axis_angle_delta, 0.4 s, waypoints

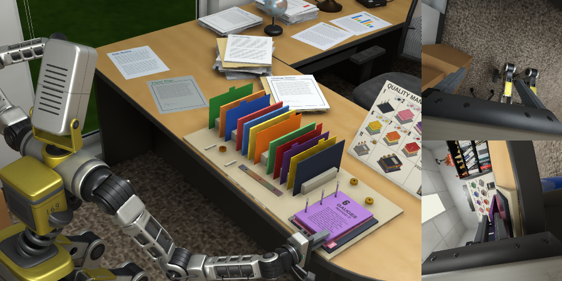R 449 -692 783, 97 -26 0, 0 1 -100, 13. L 310 331 919, 0 0 -100, 0 -100 0, 110. Base. Camera -665 -1153 1972, 62 51 -59, 65 -76 2

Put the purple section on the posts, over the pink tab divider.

right position: -4.1 -2.5 1.2; rotation: -0.14 0.94 0.32 1.5; gripper: 2.2
left position: 0.0 0.0 0.0
base: 0.0 0.0 0.0
